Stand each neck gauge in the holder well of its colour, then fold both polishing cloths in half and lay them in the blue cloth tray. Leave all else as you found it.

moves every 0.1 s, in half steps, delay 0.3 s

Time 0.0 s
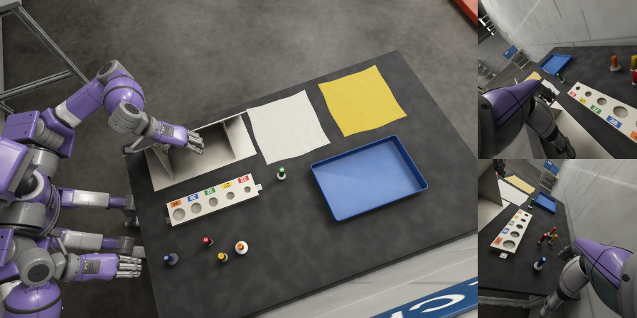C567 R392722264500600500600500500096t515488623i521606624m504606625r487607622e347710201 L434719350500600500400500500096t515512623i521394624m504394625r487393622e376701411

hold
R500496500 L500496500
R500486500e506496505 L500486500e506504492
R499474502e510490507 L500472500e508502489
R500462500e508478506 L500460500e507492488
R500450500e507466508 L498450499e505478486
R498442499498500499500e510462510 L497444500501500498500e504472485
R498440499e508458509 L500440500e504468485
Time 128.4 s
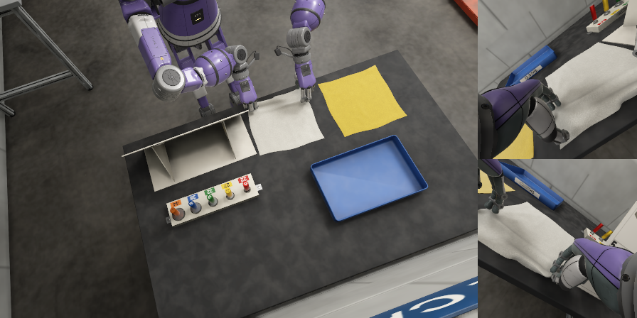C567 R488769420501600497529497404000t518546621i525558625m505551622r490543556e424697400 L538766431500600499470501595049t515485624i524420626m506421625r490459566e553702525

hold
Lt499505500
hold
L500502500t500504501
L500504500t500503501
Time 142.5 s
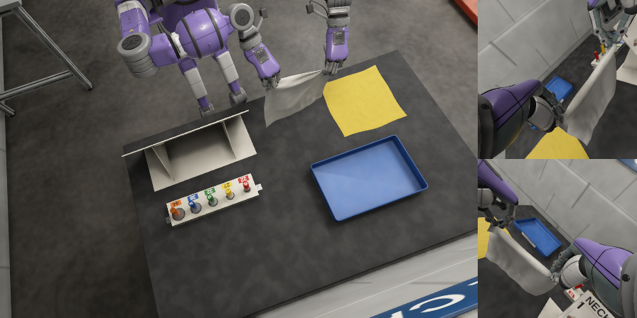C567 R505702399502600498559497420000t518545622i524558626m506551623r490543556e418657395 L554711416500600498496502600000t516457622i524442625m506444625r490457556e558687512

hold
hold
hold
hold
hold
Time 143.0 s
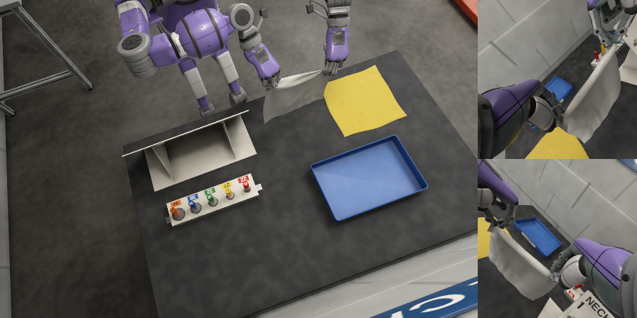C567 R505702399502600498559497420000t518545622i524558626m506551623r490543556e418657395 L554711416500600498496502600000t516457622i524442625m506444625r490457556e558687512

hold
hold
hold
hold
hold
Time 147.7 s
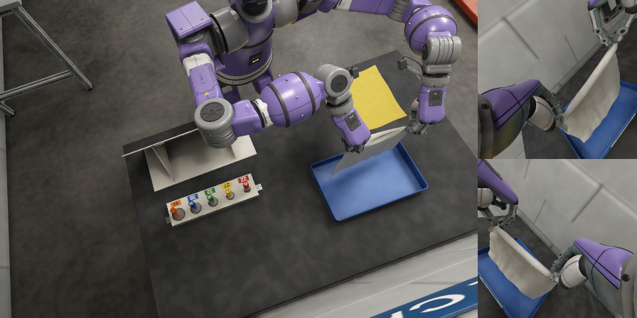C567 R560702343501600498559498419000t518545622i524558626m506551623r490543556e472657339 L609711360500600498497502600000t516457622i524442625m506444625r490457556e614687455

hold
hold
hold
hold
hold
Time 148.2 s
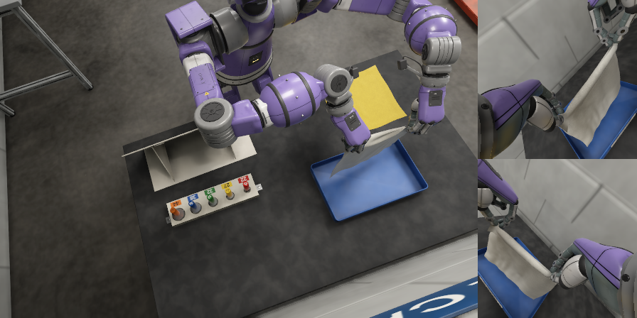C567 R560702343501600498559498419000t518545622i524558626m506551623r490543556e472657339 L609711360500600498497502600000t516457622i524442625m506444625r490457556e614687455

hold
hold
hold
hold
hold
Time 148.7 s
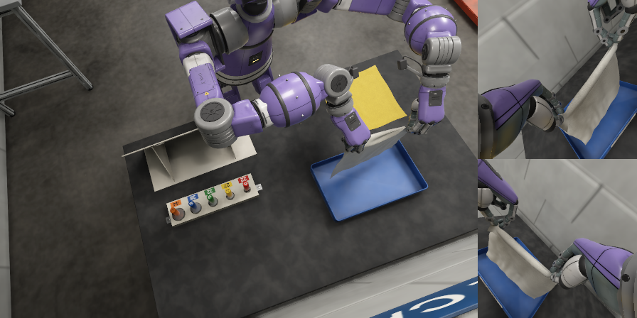C567 R560702343501600498559498419000t518545622i524558626m506551623r490543556e472657339 L609711360500600498497502600000t516457622i524442625m506444625r490457556e614687455

hold
hold
hold
hold
hold
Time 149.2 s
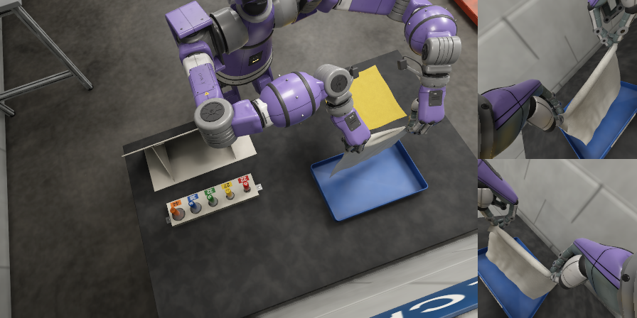C567 R560702343501600498559498419000t518545622i524558626m506551623r490543556e472657339 L609711360500600498497502600000t516457622i524442625m506444625r490457556e614687455

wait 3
R502514494 L502514494
R507532488 L507530488498500499500
R512554477 L510552477
R517564468 L514562468
R516574459498500499500 L516570462
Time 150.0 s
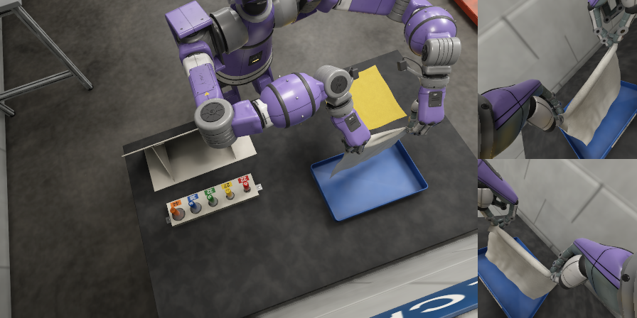C567 R560703342501600498559498419000t518545622i524558626m506551623r490543556e472658339 L610713359500600498497502600000t516457622i524442625m506444625r490457556e614687455

R518570453 L518568456
R518570449 L518566449498500499500
R519566444 L519564444
R520562443 L520560443
R522562441498500499500 L520558443
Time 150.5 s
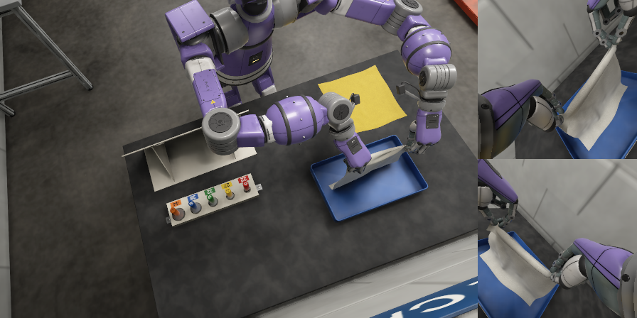C567 R564720333502600498559497419000t518545622i524558626m506551623r490543556e474667338 L614729349500600497497503600000t516457622i524442625m506444625r490457556e612693449

R520560440497500498500 L522558441496498499500
R520560440 L522558441
R521562438 L520558440
R518558446 L518554446
R505548484497500498500 L507546478497500498500
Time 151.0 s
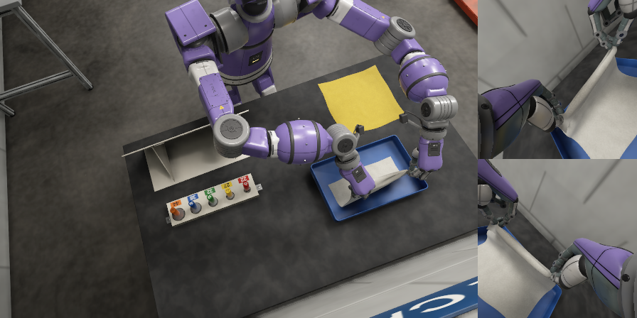C567 R570737318502600497559496419000t518545622i524558626m506551623r490543556e478677340 L619745335500600496497504600000t516457622i524442625m506444625r490457556e606700435

R491538526495500496500 L497538510496500499500
R482530554495500496500 L491526536496500499500
R479528562495500496500 L487520540496500499500e518514556
R481534558 L487518540496500499500e518510556
R482538551497500498500 L488516533494500501500e512508547
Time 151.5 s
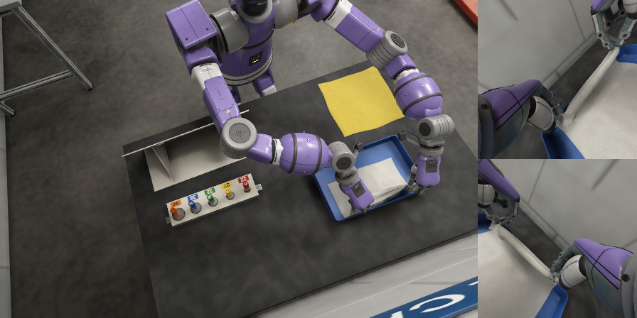C567 R571749312503600496559495419000t518545622i524558626m506551623r490543556e482685342 L621756328500600494497506600000t516457622i524442625m506444625r490457556e600704425

R484536541 L491514526e506508535
R489530532 L494512518497500500500
R495518516500500500500 L497506510
hold
L500500500
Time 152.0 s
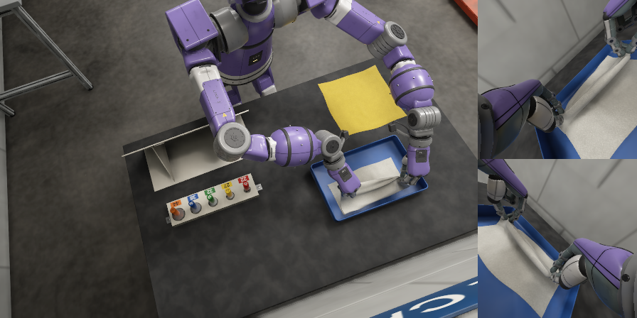C567 R566758326505600492559490420000t518545622i524558626m506551623r490543556e477690342 L618761337500600490497510599000t516457622i524442625m506444625r490457556e604707437

hold
L499500502
R496498505 L497494508
R492496511 L492490517
R487496520 L485488526503498500500
R485500526503500502500 L482490531504496501500
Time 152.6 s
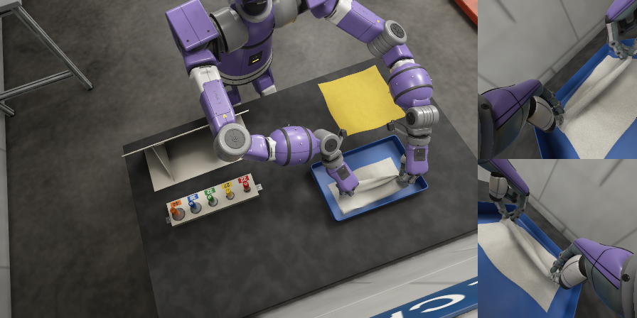C567 R566759328506600492559490420000t518545622i524558626m506551623r490543556e477691342 L618761338500599490497510599000t516457622i524442625m506444625r490457556e604708439

R487506528505500504500 L486496529506492502500
R488510523506500505500 L489502524507490500500
R491514516506500505500 L491510518507490500500
R495518506506500505500 L492512511507490500500
R498522499 L497518500
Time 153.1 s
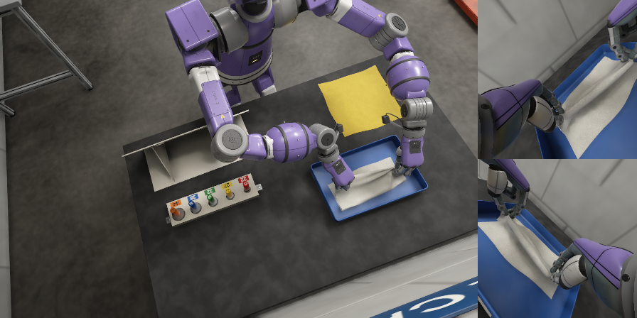C567 R563760334504600494559493420000t518545622i524558626m506551623r490543556e475691341 L614759345500600493492507599000t516457622i524442625m506444625r490457556e606707446

R502522491 L501522488502498501500
R503518490 L505524484
R503514492 L504520485
R502510497 L502512491
hold
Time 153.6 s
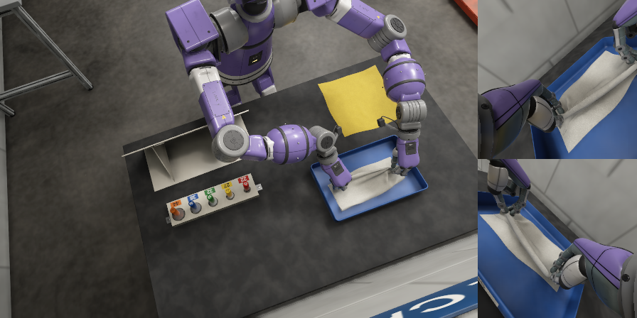C567 R562765334501600498559497419000t518545622i524558626m506551623r490543556e475693342 L613764346500600497487503599000t516457622i524443625m506444625r490457556e605708446

hold
hold
L502500497494500498500t500493497i498505498m499505497r500500501
L504500495487500498500t499501500i499501499m500500499r500501504
L502500497484500498500t499509502i500496500m500495500r500501505
L502500497484500498500t499512503i500495501m500493501r500503507
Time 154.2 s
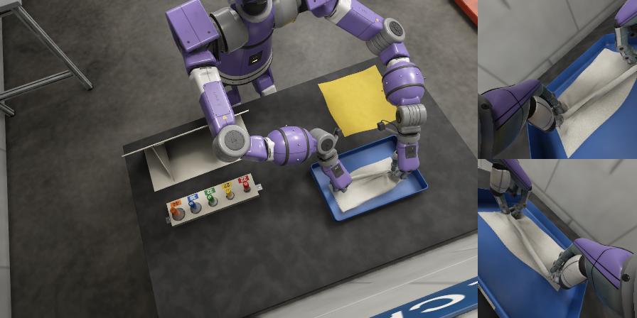C567 R562766333502600498559497419000t518545622i524558626m506551623r490543556e476694342 L614766344500600497487503599000t516457622i524443625m506444625r490457556e604710443

L501502498t499512502i500494501r500502507
L500506500496500499500t500506501i500497501r500501505
Lt500502500
hold
hold
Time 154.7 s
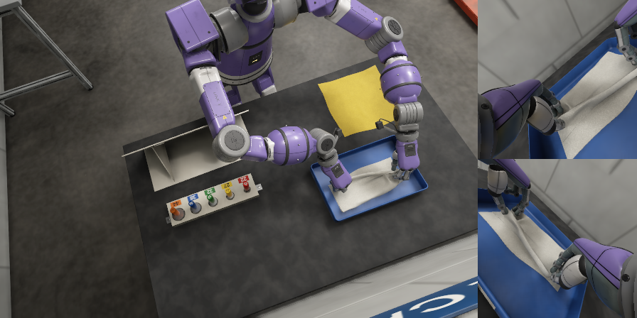C567 R562766333502600498559497419000t518545622i524558626m506551623r490543556e476694342 L614766343502599486487514598015t515468625i523438625m506438625r490460564e604711447

hold
L498502499
L498504499
L500504500
L500504503
L498502509
L495502514
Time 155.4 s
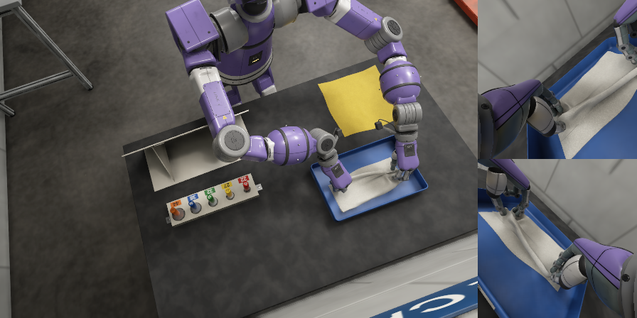C567 R562766333502600497559497419000t518545622i524558626m506551623r490543556e476694342 L614767343502599485487515598018t515470624i523436626m506437625r490460566e604712447

L495502516
L497502518
L496502519
L494504518
L495504516
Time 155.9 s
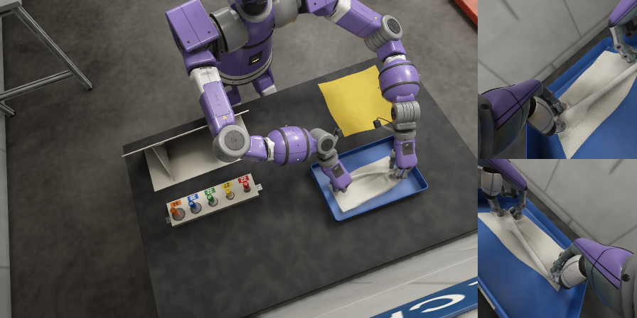C567 R562766333502600498559497419000t518545622i524558626m506551623r490543556e476694342 L613767345502599485487515598017t515469624i523436626m506437625r490460566e604712449

L497504510
Lt500503501
hold
Lt500504501
hold
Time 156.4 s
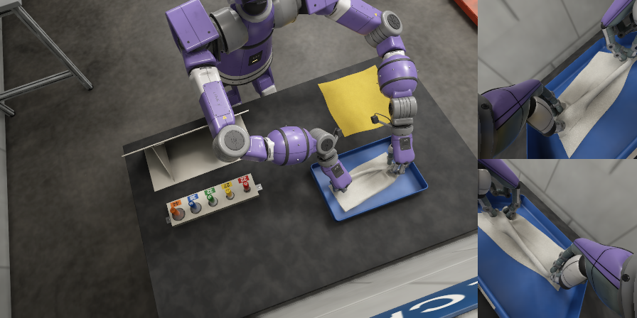C567 R562766333502600498559497419000t518545622i524558626m506551623r490543556e476694342 L612767349502599485487515598016t515468624i523436626m506437625r490460566e605711453

Rt498508497i498491497m499498499 L501502498507500500500t500505501
Rt498499500i499496498m500504501r500498504 L502498497519500504500
R501500498502500501500t497489502i499503499m500510502r500497507 L503498492529500504500
R501500498505500504500t497486502i500506500m501511502r500499506 L503498490532500504500t500504500
Rt499487501m500508501r500499506 L500500490525500504500t500499500
R500500500t500493500 L501498496513500502500
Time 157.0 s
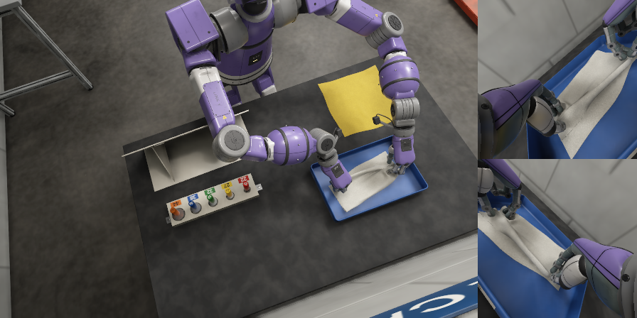C567 R562766333502600498559497419000t517544623i524556625m506553624r490542558e476694342 L612767349500600494487506599019t515471625i523436626m506437625r490460566e605711451

R498502503t500498500i500501500 L499500504t500497500
R496502509r500500501 L498500513
R493500520 L493500522
R491500526 L493500530
R490500530 L490500533
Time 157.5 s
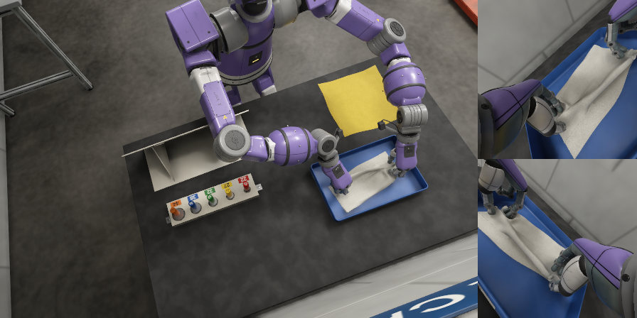C567 R562766334500600500559500419018t515530624i524563626m506563625r490540566e476694342 L612767349499600508487492599019t515470625i523436626m506437625r490460566e604709442

R490500530 L492500534
R492494527 L492496531
R493486520502500501500 L493492530
R496470512 L493480522
R496456505 L497462510
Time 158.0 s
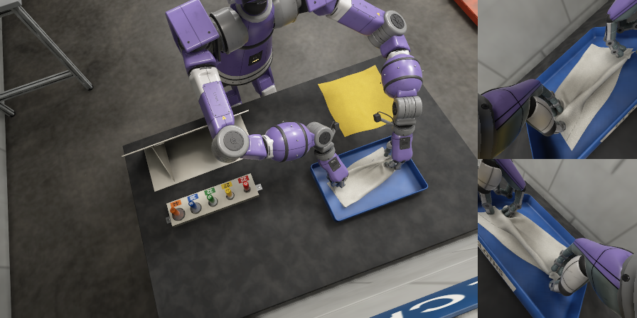C567 R560766340500600499559499419018t515530624i524563626m506563625r490540566e475694342 L610767357499600508487492599018t515470625i523436626m506437625r490460566e606708450

R499448502 L500448503
R500452500 L500446500
R502462501 L500454500
R501472498 L500466500
R500484500 L500480500
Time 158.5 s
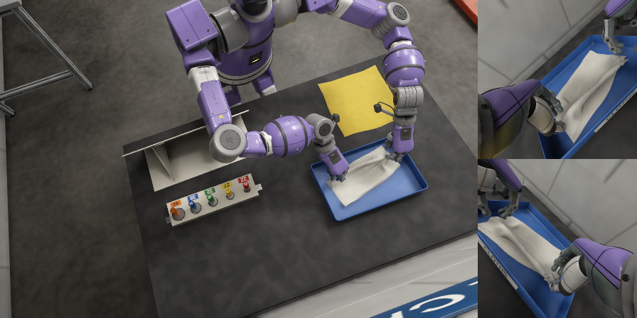C567 R559757343500600500559500419018t515530624i524563626m506563625r490540566e474690341 L610758360499600508487492599018t515470625i523436626m506437625r490460566e608705455

R500492500 L500490500
hold
hold
hold
R499488502500504500500t500494500i500506500m500505500 L496490502500498500500t500505500i500496500m500495500
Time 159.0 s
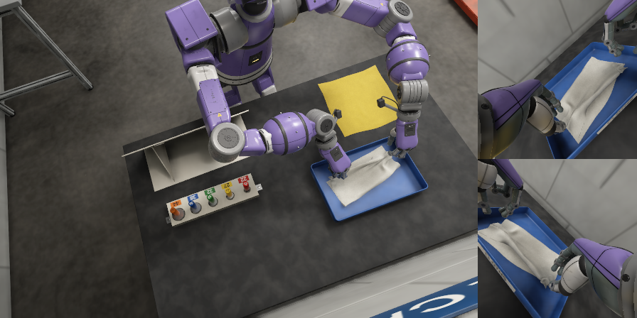C567 R559751343500600500559500419018t515530624i524563626m506563625r490540566e474686340 L610752360499600508487492599018t515470625i523436626m506437625r490460566e609702455

R495472506500508500500t500489500i500511500m500511500 L494478505498496499500t500510500i500490500m500490500
R492450511498514499500t500488500i500512500m500512500 L493460510494492498500t500512500i500488500m500488500
R488436513498520499500 L490450513491490498500
R488426516498522499500 L489444514491490498500
R488428516500522500500 L486444515491490498500e509474522
R490442513499518502500 L489452512494490498500e508476516
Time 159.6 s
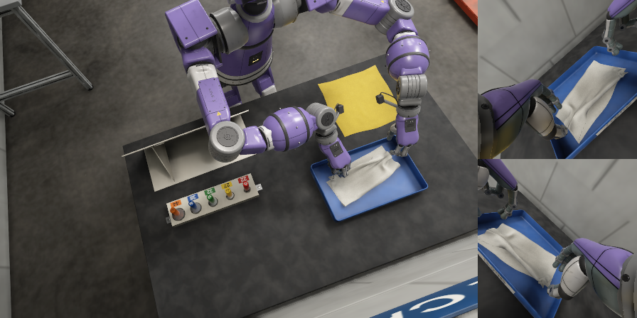C567 R558746344500600500555500416037t515521624i524573626m506573625r490540566e474684339 L609748361499600506484494598036t515478625i523428626m506428625r490460566e610701457

R494460508499512502500 L492470507496494499500
R496482505 L498484503
hold
R500500500
hold
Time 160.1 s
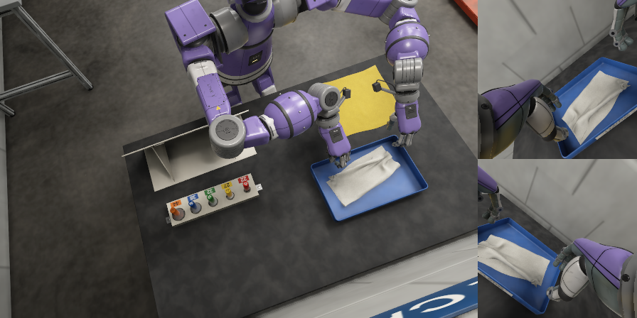C567 R555730347501600499540498408044t515517624i524576626m506576625r490540566e476676339 L606735364501600499476501597044t515482625i524424626m506424625r490460566e612695462

hold
B497503500
B491507500
L500500503500498500500 B485513500
R501498506500502500500 B479519500
B474524500
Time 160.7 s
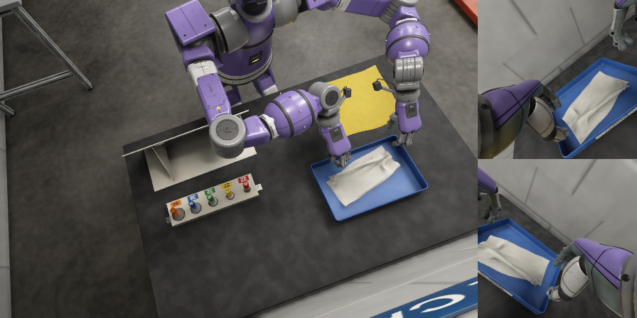C567 R556730348500600499539499408044t515517624i524576626m506576625r490540566e477676340 L606735365500600499476501597044t515482625i524424626m506424625r490460566e612695463

R500500503500500500500 B469528501
R500500503 B464531501
B461534501
B459536500
B458538500
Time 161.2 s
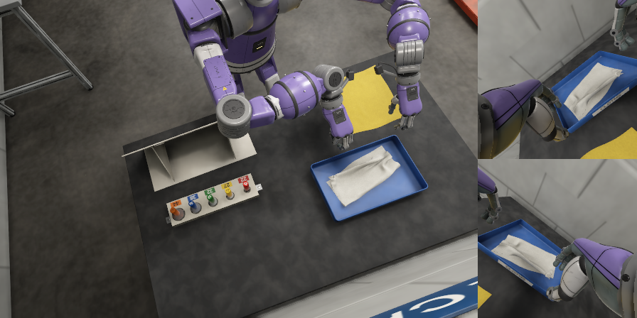C567 R560730365501600499539499408044t515517624i524576626m506576625r490540566e480676354 L610735382500600499475501597044t515482625i524424626m506424625r490460566e616695477

B457538500
B458538501
B459536501
B461534500
B464532500
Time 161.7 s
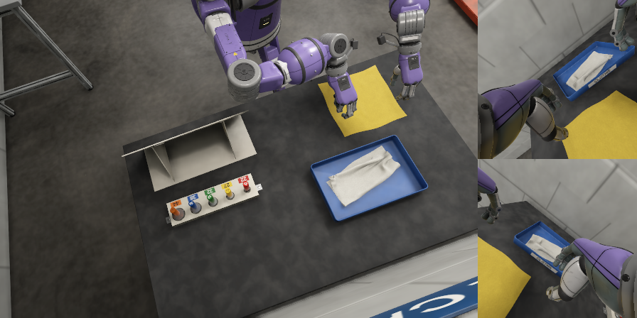C567 R567729393500600499539499408044t515517624i524576626m506576625r490540566e487676382 L617735410500600499475501597044t515482625i524424626m506424625r490460566e622695505

B468529500
B472526501
B478520500
B483515500
B489509500
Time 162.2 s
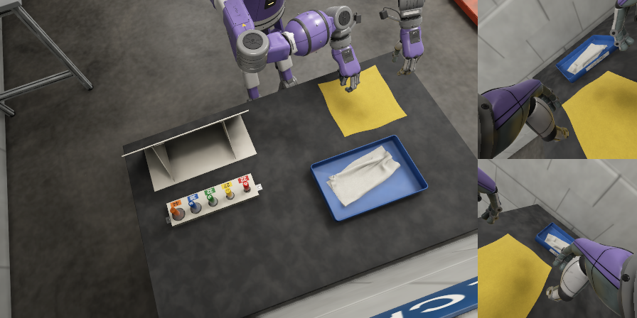C567 R572729416501600499539499408044t515517624i524576626m506576625r490540566e493676408 L623735433500600499474501597044t515482625i524424626m506424625r490460566e628695531

hold
hold
hold
hold
hold
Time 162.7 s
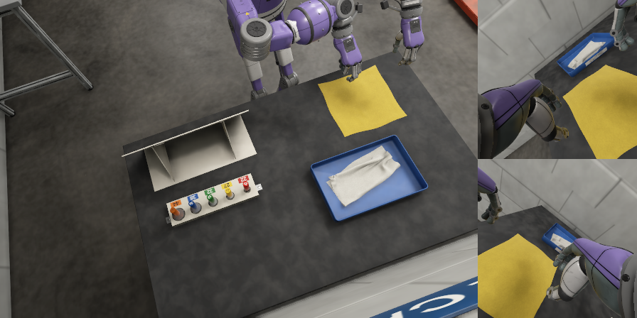C567 R575729427500600499540498408044t515517624i524576626m506576625r490540566e496676418 L625734444500600499474501597044t515482625i524424626m506424625r490460566e631695541

hold
hold
hold
R496510505 L494512505
R492524511500502500500 L488528513500498500500
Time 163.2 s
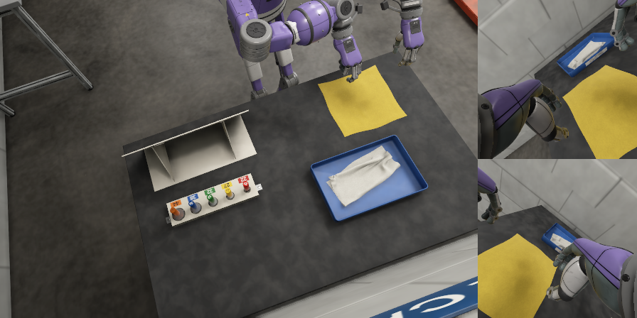C567 R575729426501600499540499408044t515517624i524576626m506576625r490540566e496676417 L625735443500600499474501597044t515482625i524424626m506424625r490460566e631695541

R484544518500506500500 L478552523
R479558524500508500500 L470566530500496500500
R474574531500508500500 L468578533500496500500
R473576532500508500500 L470574530500496500500
R473578530500508500500 L478564523
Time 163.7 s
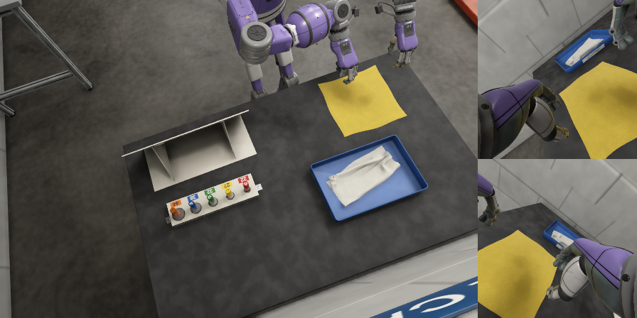C567 R573736429501600499537499407044t515517624i524576626m506576625r490540566e496678418 L622742447501600499473501596044t515482625i524424626m506424625r490460566e630696544

R478570526500506500500 L488544513500498500500
R485554516500506500500 L495524504
R493538510
R498518503500502500500 L500500500
R499508502
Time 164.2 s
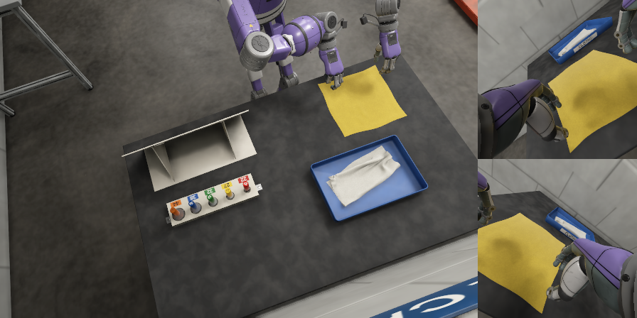C567 R566754436500600499531499405044t515517624i524576626m506576625r490540566e496690420 L616757452500600499471501596044t515482625i524424626m506424625r490460566e628701549

hold
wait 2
R500512500 L500512500
R500526500 L500526500
R500538500 L500540500
R498542499 L500544500
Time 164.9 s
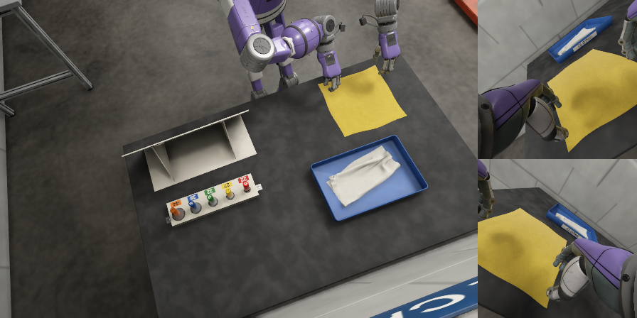C567 R566758437500600499530499405044t515517624i524576626m506576625r490540566e496693421 L616758452500600499470501596044t515482625i524424626m506424625r490460566e628701549

R498540499 L500540500
R500534500 L499532502
R500520500 L499520502
hold
hold
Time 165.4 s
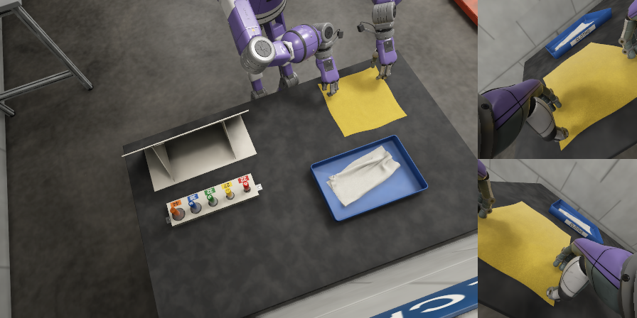C567 R566767436500600499530499405044t515517624i524576626m506576625r490540566e497697422 L616767452500600499471501596044t515482625i524424626m506424625r490460566e626705549

hold
R500504500 L500504500
L500506500t500501499
R500506500
hold
Lt501500500
Rt501500500 Li500500499
L500504500500500500500m501499500
hold
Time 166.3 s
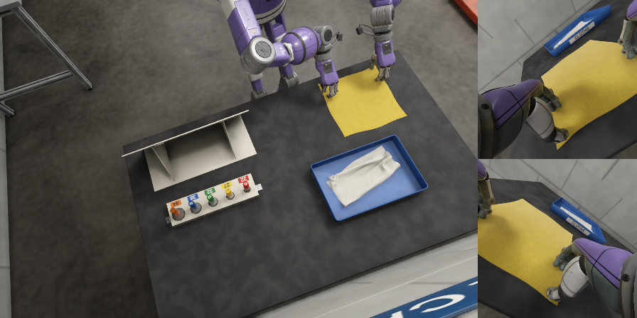C567 R566769436501600499530499405044t515517624i524576626m506576625r490540566e497698423 L616769452500600499470501596044t515483624i523424626m506424625r490460566e625706548

R499506502t501502500i500498499m500498500 Lt501498500i500502500m500501500
R499506504t501507499i500496499m500497499r500500499 L499506504t501496500i500501500m500502500
R498506506t501514498i499493499m500494499r500500497 L498506506t501488499i500505500m500506499r500500498
R497504508498500499500t502520496i499491499m500491498 L497506508497500500500t502480497i499508499m500509498r500500497
R498504506t502519496i499492499m500491498r500500497 L498506506t502480496i499509498m499510497r500500497
R500506503497500500500t502515497i500493499m500492499r500500497 L499506504t502481496i499508499m499508498r500500497
R499504504t500508499i500493499m500494499 Lt501490498i500504500m500505500r500500497
R497504508i500493499m500495500r500500497 L499504504t500493499i500506500m500505500r500500497
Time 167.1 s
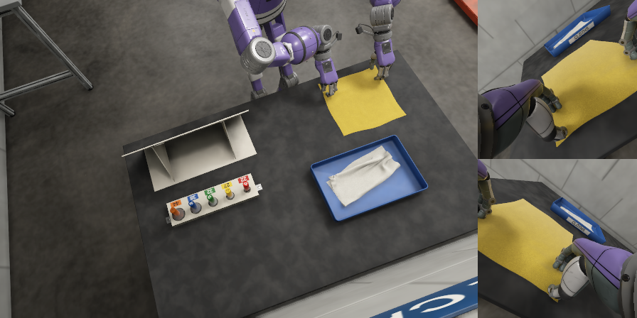C567 R565769438501600499530499405029t515526623i523569624m506571624r490540563e497699423 L616769454501600499471501596034t514478624i523429625m506429624r490460564e625706549

R497506510500500500500t500504500i499492499m500496500r500501497 L498504509t500495499i500506499m500505500r500500497
Rt500501500i499493499 L498506509500500500500i500507499r500499497
R497506508500500500500t500497501i500494499r500501498 L498508506t500500501i500505500r500499497
Rt499495502i500495499m500500501r500501498 Lt499505502i500503500m500500501
R498508506t499494503i500496500m500502502 Lt499506503i500502500m500499502r500499499
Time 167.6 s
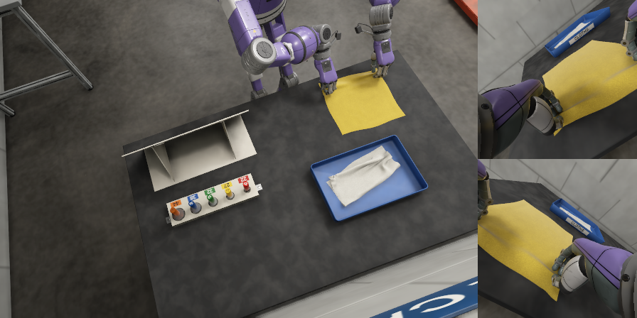C567 R565769438501600497529496405005t516543620i523564624m506561623r490540559e497699423 L615769454501600497470503595005t516458620i523436624m506440623r490460560e625706551

Rt499494502r500501500 L498508506t499506502r500498500
Ri500496500r500500502 Lt500505502r500499501
Rr500500503 Lm500499501r500500502
Rt500496502r500499504 Lt500505502i501501501r500501503
R498508506t500496502i500497500r500499504 Lm501498501r500501503
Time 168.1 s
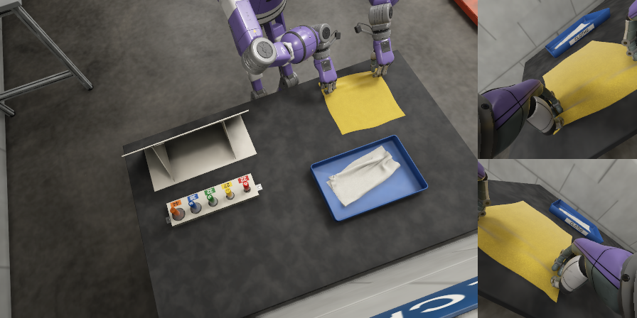C567 R565769438502600496529495404009t516539622i523564625m506561624r490542556e498700423 L615769454501600496470504595007t516461622i523438625m506441624r490458557e625706551

R498498506t500495502 L498508506500500500500t499506501r500501503
R500488507500498503500r500500502 L497510508t499505502r500501506
R498484513494498501500t499494501i500499499m500503500r500500502 L496510509500500500500t499505502i500502500
R495482516488500499500t499492501i500505500m500506501r500499503 L496510509500500500500t499503502i500504500m500502501
R496490515491500498500t500491500i500508500m500508501r500499503 L494510511t499501501i500505499m500502500
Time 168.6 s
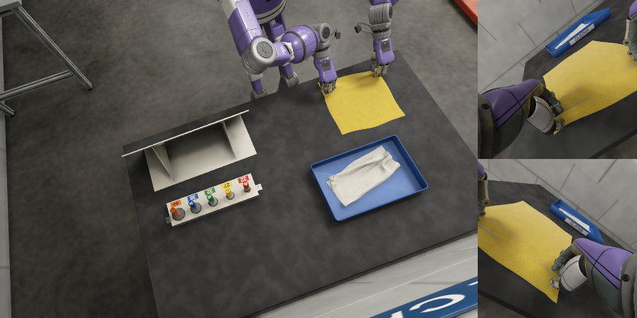C567 R565769439502600496529496404012t516536623i524564626m506562625r490541562e497699423 L616769454501600496470504595009t516463623i524438626m506440625r490459561e625705552

R500496507t500493500i500507500 Lt500493498i499509497m499506498r500500498
Rm500503500 Lt501487495i498512496m499510496r500500497
Lt501490497i499507498m499509497
L499508504500500500500t501490497i499507498r500500497
Lt502488495i498508497m500506497r500500497
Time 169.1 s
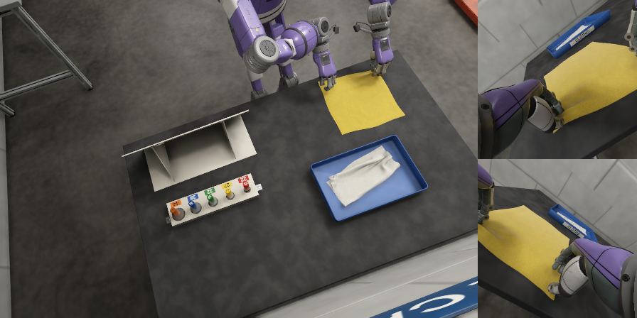C567 R564766441502600491530490405028t515526625i524568625m506569626r490540565e500699424 L615769455502600494470506595006t516461623i524440626m507439626r490459566e625705553

Lt502487495i498509497m500507497
Li498510497r500500497
hold
Lm499507497r500499497
Lt502486494
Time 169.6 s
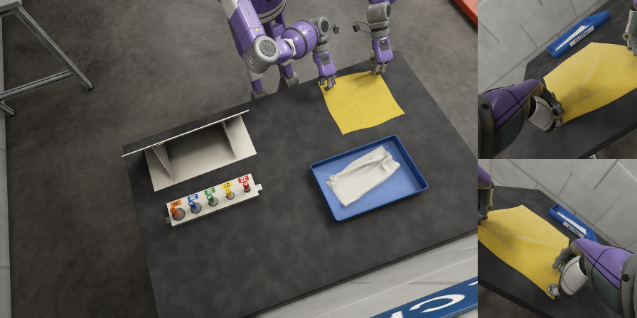C567 R564766442502600491530490405032t515523624i524570625m506570626r490540566e500699424 L615769456502600493470507595000t515458622i523443625m506445624r490459560e625705553

R501502498498500499500 Lm500508496
R504504495497500498500 Lr500499499
R508506493497500498500
R508510493497500498500 Li498510496r500499499
R505512496
